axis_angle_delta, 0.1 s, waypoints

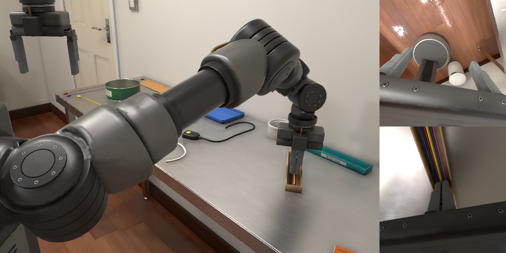R 552 -649 28, -1 0 -100, -19 -98 0, 2. L 454 -59 308, 0 0 -100, 0 -100 0, 110. Camera -246 -455 484, 91 10 -40, 11 -99 0

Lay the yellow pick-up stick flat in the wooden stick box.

right position: 0.0 0.1 -0.9; rotation: -0.49 0.00 0.87 0.5; gripper: 0.0
left position: 0.0 0.0 0.0
